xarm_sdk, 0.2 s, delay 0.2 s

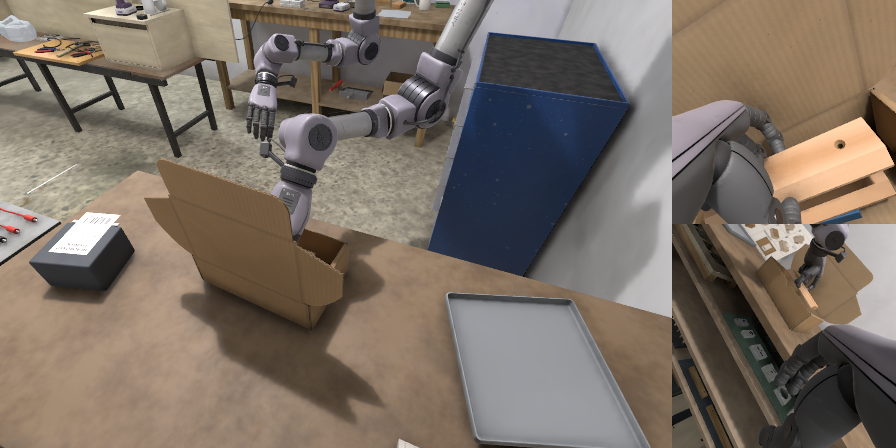R 399 -165 61, 29 15 -94, 39 88 26, 41, tips 15 19 125, 23 75 126, 5 75 125, -13 75 122, -34 75 109. L 586 288 86, 14 -7 -99, -77 -63 -7, 25, tips 15 -19 109, 23 -72 109, 5 -45 63, -12 -43 56, -28 -40 51. Base. Camera 715 713 561, -39 -61 -69, -85 53 1
right.set_servo_cartesian([399.1, -165.4, 60.9, 164.8, 11.7, 153.1])
right.set_gripper_position(364)
right.move_thumb(15.0, 18.7, 124.8)
right.move_index(23.0, 74.9, 125.8)
right.move_middle(5.0, 74.9, 125.3)
right.move_ring(-13.3, 75.1, 121.7)
right.move_little(-34.0, 75.4, 109.4)
left.set_servo_cartesian([585.7, 288.3, 86.1, -176.1, -8.1, -51.0])
left.set_gripper_position(218)
left.move_thumb(14.9, -18.6, 109.1)
left.move_index(23.2, -71.8, 109.0)
left.move_middle(5.0, -44.7, 62.8)
left.move_ring(-11.8, -42.7, 55.6)
left.move_little(-27.7, -40.1, 50.8)
base.move(0.0, 0.0, 0.0)

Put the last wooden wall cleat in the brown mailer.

right.set_servo_cartesian([399.5, -166.1, 61.0, 164.7, 11.7, 153.1])
right.set_gripper_position(361)
right.move_thumb(15.1, 18.8, 124.8)
right.move_index(23.1, 74.8, 125.9)
right.move_middle(5.0, 75.0, 125.3)
right.move_ring(-13.2, 75.2, 121.7)
right.move_little(-33.8, 74.8, 109.4)
left.set_servo_cartesian([585.9, 289.2, 63.0, -176.0, -8.3, -51.0])
left.set_gripper_position(81)
left.move_thumb(17.0, -33.6, 104.3)
left.move_index(22.2, -60.7, 105.0)
left.move_middle(5.0, -44.7, 63.5)
left.move_ring(-11.5, -41.9, 56.3)
left.move_little(-27.5, -40.2, 50.8)
base.move(0.2, 0.0, 0.0)
